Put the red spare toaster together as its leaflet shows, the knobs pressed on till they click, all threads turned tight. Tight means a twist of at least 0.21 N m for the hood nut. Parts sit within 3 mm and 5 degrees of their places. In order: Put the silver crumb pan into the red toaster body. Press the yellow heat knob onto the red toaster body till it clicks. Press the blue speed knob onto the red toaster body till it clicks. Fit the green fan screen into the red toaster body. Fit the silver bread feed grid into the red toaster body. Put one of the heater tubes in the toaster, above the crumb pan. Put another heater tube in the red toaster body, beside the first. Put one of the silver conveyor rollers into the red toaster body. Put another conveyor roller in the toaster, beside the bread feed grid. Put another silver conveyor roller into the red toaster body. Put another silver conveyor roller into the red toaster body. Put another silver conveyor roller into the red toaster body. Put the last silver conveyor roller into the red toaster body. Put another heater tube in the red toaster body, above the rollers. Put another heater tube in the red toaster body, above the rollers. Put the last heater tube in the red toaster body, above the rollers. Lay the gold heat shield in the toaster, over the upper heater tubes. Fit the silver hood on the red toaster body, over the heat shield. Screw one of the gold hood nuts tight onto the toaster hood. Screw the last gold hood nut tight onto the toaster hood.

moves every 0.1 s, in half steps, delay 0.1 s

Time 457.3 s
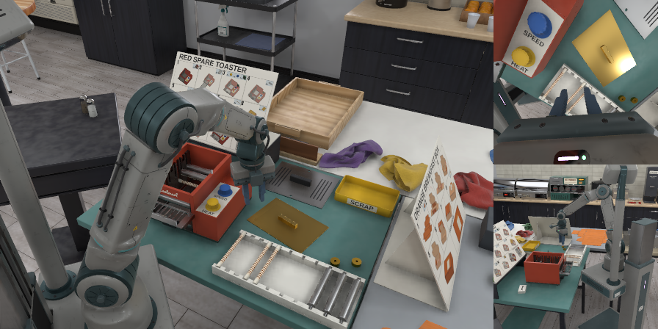C536 R511693462505600502598494520032e468589396

R569546428499536503500
R569546428499534503500
R569546428499534503500e546522476
R569546428501534502500
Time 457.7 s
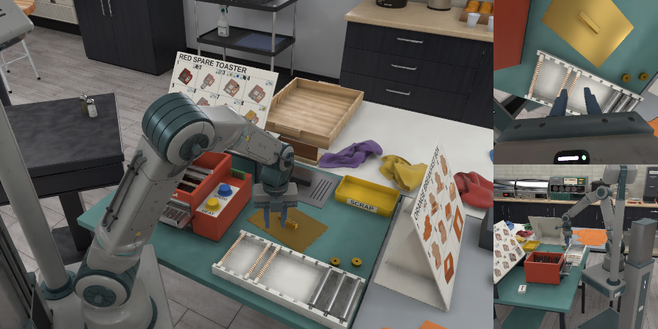C536 R525703447503600500600497496032e476592393

R569546428501534502500
R569548428501534502500
R569548428499536503500
R568546429501534502500
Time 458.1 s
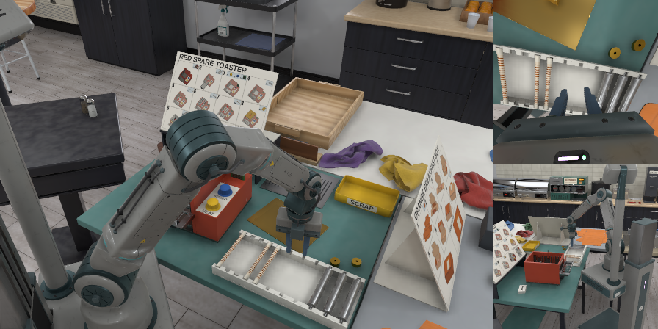C536 R540713432501600500596499471032e486598388

R561540438500530500500
R552534445500526500500
R536524463500518500500
R523514475500512500500
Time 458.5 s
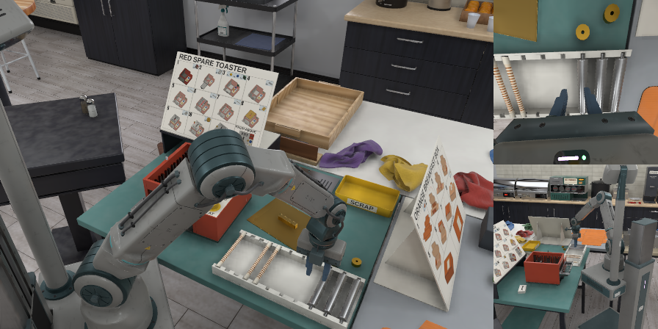C536 R550720421500600501589500454032e492604384

R510506490500506500500
hold
hold
hold
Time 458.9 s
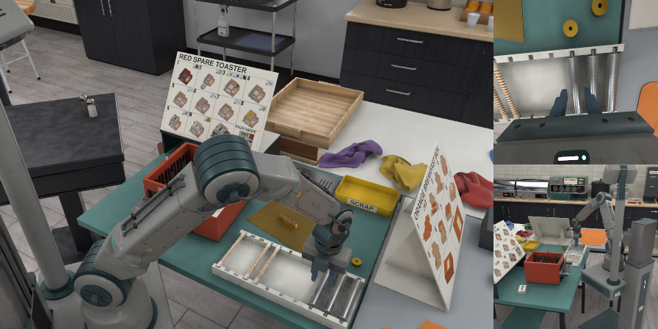C536 R552721419500600501588500452032e493605384

hold
R500508500
R500518500
R500526500
R500528500
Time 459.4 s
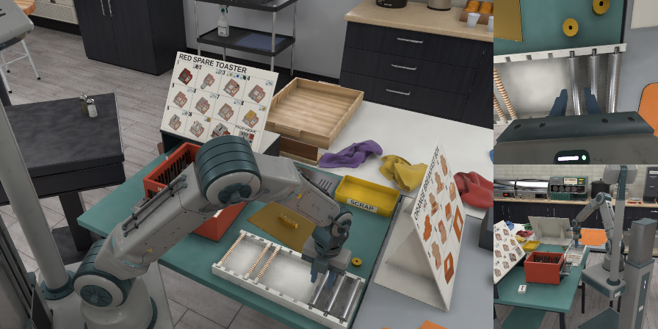C536 R552724419500600500588500452032e495606384

R498528501
R499524503
R501514502
hold
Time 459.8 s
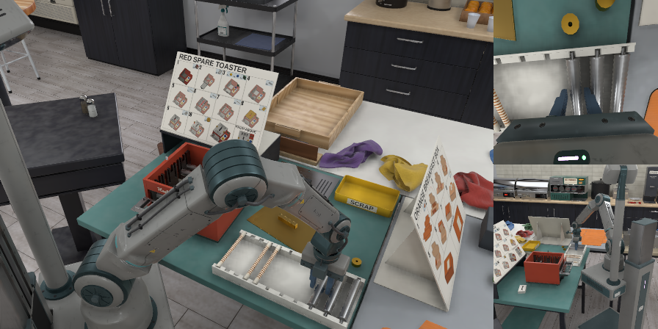C536 R552729420500600500588500452032e497609385

hold
R499498498500500500483
hold
R500500500
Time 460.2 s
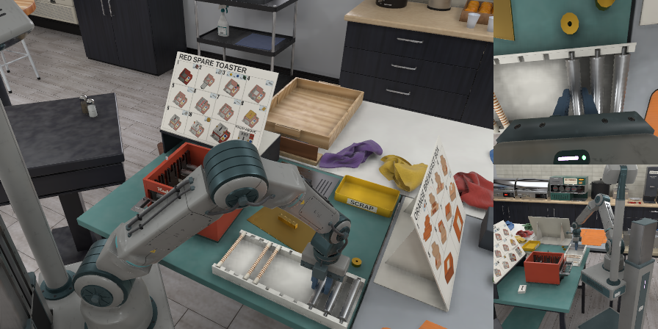C536 R552729420500600500588500452023e497608385

hold
hold
R500500500500500500490
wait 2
R500484500
R498466501
R486446508500494500500
R468436521501486502500
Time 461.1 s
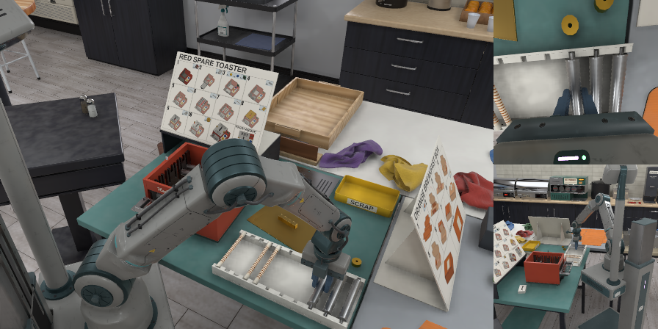C536 R551724420500600500588500452022e494605385

R444438539501476502500
R425448554501466502500e452462504
R415454560499462503500
R413456561500460504500
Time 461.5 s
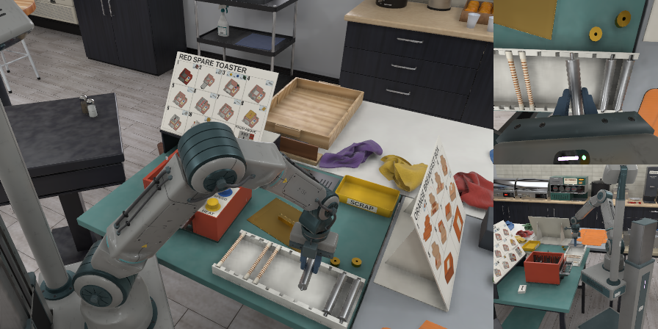C536 R539713428500600501595501470022e484597386

R413454561500460504500
R413456561500460504500
R413456561500460504500
R411456562500460504500
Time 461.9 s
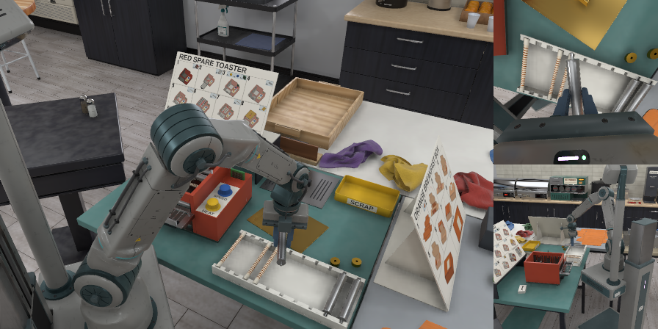C536 R522704441497600500600503497022e474591389

R413454561499460503500
R413454561499460503500
R413456561500460504500
R413460561499460505500
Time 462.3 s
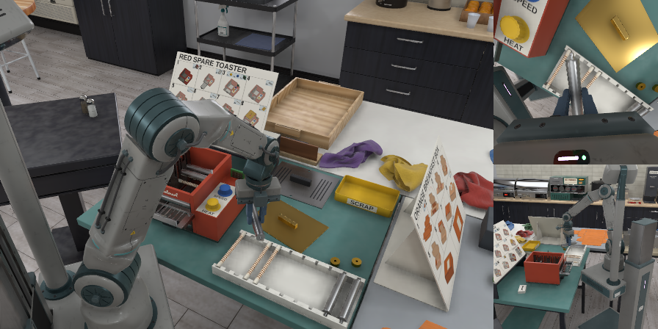C536 R504694454496600499597505525022e464587393

R414464563498460504500
R413468566499460503500e493500520
R414476567499460503500e504504523
R415482569499460503500
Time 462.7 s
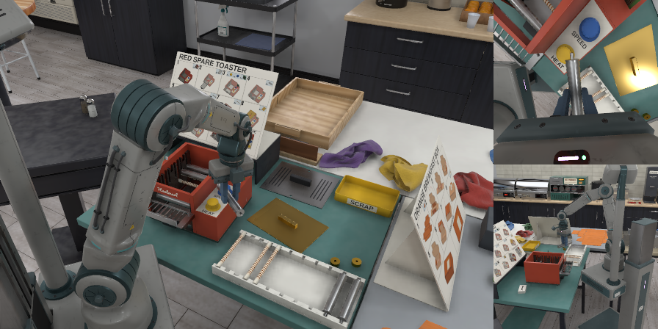C536 R486687467494600496585507551022e462586397

R414490572498460504500
R413494573498460504500
R415500574499460503500
R415502574499460503500
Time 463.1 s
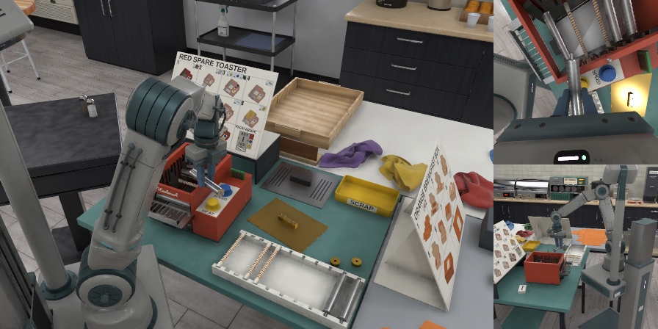C536 R468685481494600492567510573022e467590408

R421504568498464501500
R432504559498468501500
R450508542500478500500
R469512522501486502500
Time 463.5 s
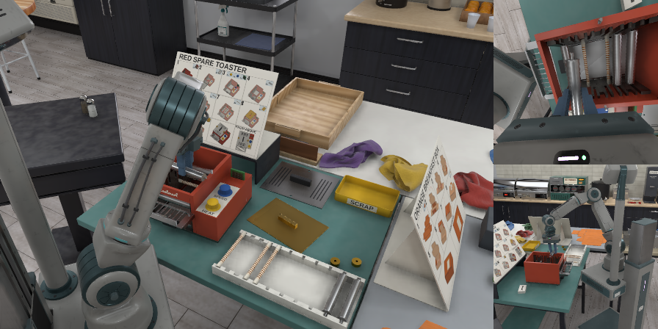C536 R453686495495599490547511587022e469595421

R484520509
R497522502
R500516500500500500500
hold
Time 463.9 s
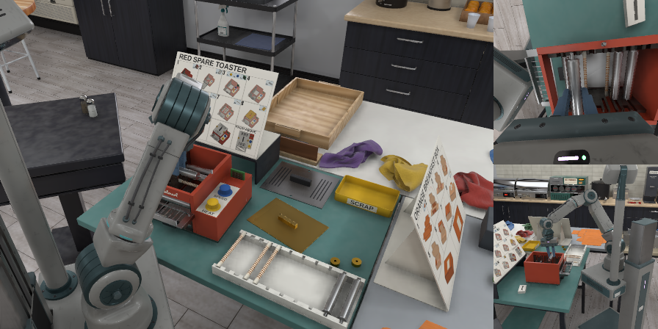C536 R450690497495599490544511589022e471597423

hold
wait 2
R500502500
R499506498500498500500
R499508498
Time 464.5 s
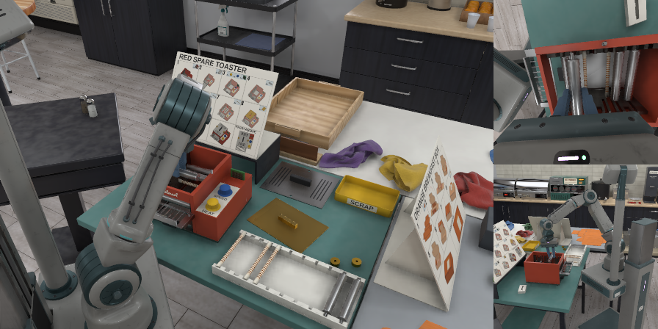C536 R450691497495599490544511589022e471597423

R500508500
R500508500
R500510500
R502508499
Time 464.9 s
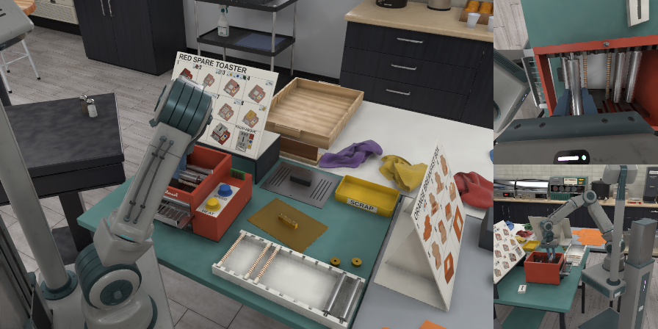C536 R450693496495599490543512590022e471598424

hold
R500500500
hold
hold
R500512500
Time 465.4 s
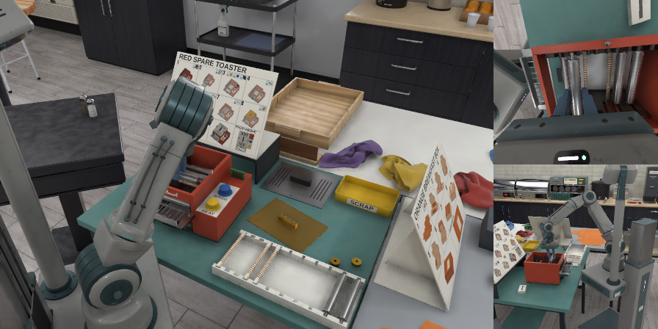C536 R450694497495599490543511590022e471598424

R500526500
R500542500
R500550500
R502558499
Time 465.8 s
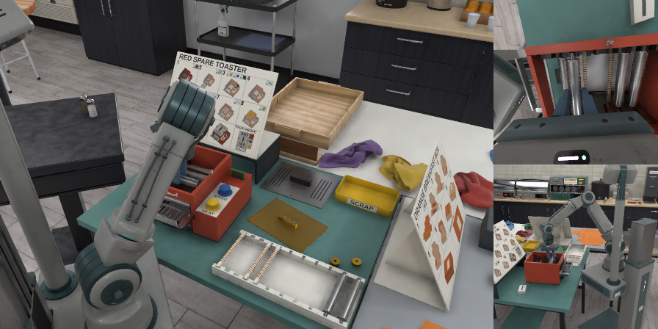C536 R450700497495599490543512590022e473601428

R500560500
R500548500
R500532500500500500510e512516514
R502514499500500500503e510510506
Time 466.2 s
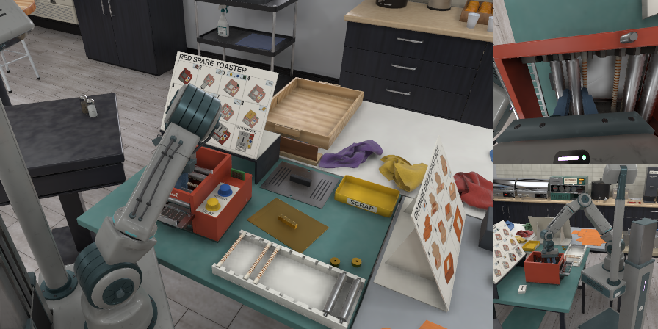C536 R450711497495599489543512590023e475605432

hold
hold
R499500498
hold
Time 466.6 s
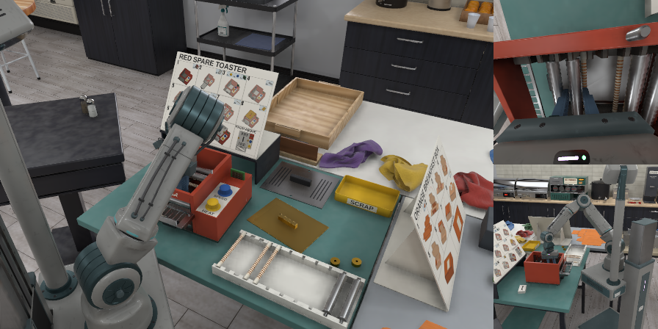C536 R450712497495599490543512590025e476605432

hold
hold
hold
R500486500
R501468502
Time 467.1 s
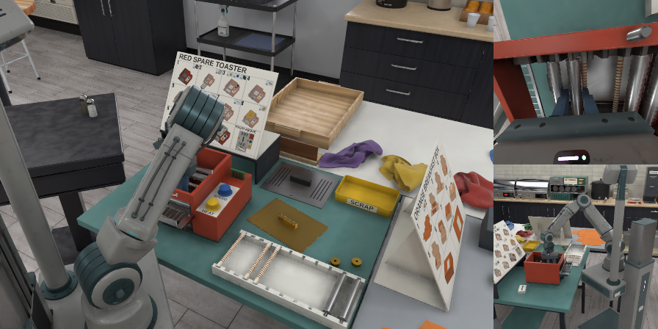C536 R450712497495599489543512590025e476605432

R501438502
R501414502
R504398500500502500500
R511400499500506500500
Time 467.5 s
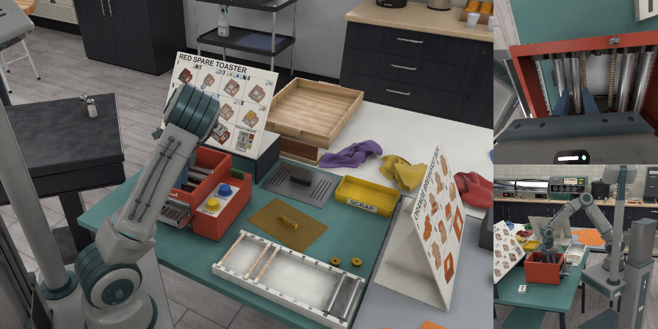C536 R450698497495599490543511590025e472599425

R529424490500514500500
R550452478502524499506
R570482462502530499500
R580502447502534499500
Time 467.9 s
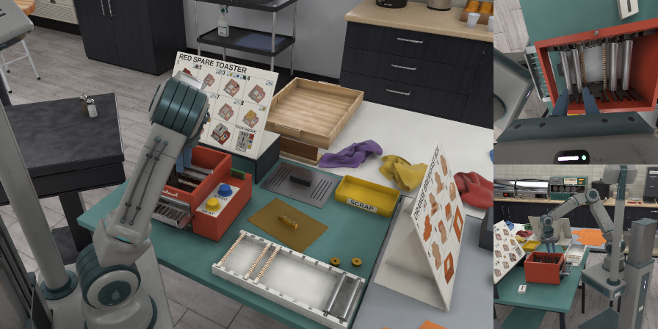C536 R457684494494599491554510584031e469593416

R586512437502536499500e500484443
R589512433501536497500
R589512433501536497500
R589514433501534497500
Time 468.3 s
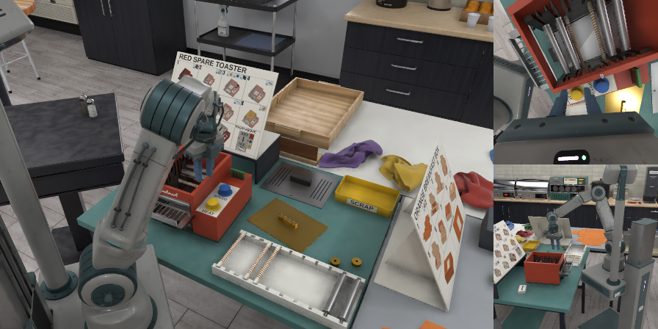C536 R475686481493600494573509568031e468590404

R587518434502536499500
R587520434502536499500
R587524434501536497500
R587526434501536497500
